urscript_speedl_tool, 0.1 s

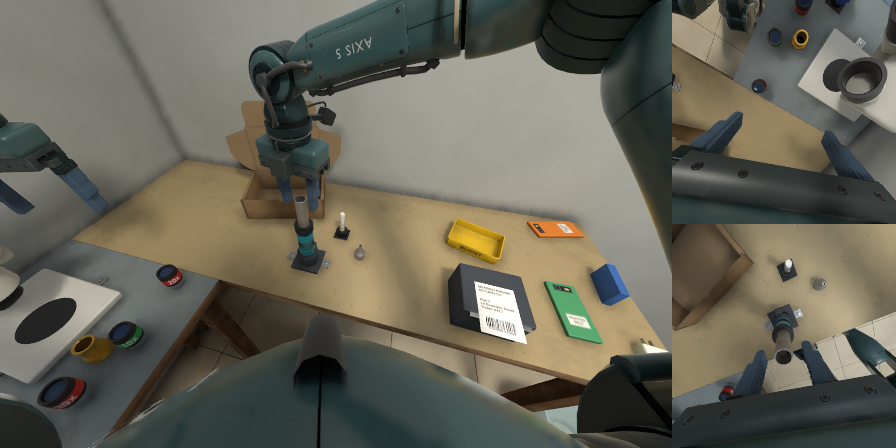R -69 279 336, 0 100 -1, 90 -1 -44, 49. L -449 237 276, 0 100 0, -100 0 -5, 110. Base. Head -3 46. Camera 480, 0 72 70, 100 0 0

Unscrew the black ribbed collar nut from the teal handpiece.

speedl(in_tool([-0.001, 0.005, 0.165, 0.00, -0.01, 0.77]), a=5) # right
rq_move(142) # right
speedl(in_tool([0.000, 0.000, 0.000, 0.00, 0.00, 0.00]), a=5) # left
rq_move(0) # left
set_base([0.000, 0.000, 0.00])
set_head([0.00, 0.00])
